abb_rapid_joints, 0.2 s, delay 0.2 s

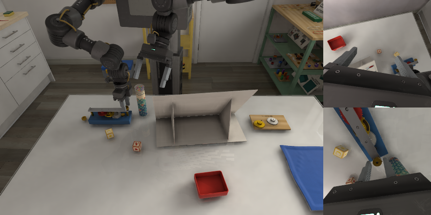R joints 77 8 -113 99 -67 -16 92, 417 -71 96, 0 0 -100, -100 3 0, 34. L joints 102 24 -102 127 -74 -31 -7, 530 116 349, 56 -17 -81, -30 -95 0, 110. Torso joints 826. Base. Camera 1126 356 758, -72 -24 -65, -27 96 -5
T_ROB_R: MoveAbsJ [77.0,7.9,-113.3,98.8,-67.1,-16.4,91.9], vmax, fine, tool0;
T_ROB_R: g_MoveTo 34.0;
T_ROB_L: MoveAbsJ [101.9,24.4,-101.6,126.8,-74.4,-30.9,-6.7], vmax, fine, tool0;
T_ROB_L: g_MoveTo 110.0;
Set_torso [826.3];
Set_base [0.0,0.0,0.0];

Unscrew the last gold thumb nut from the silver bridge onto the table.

T_ROB_R: MoveAbsJ [76.2,7.8,-113.6,97.8,-66.5,-16.8,91.1], vmax, fine, tool0;
Set_base [0.1,0.0,0.0];
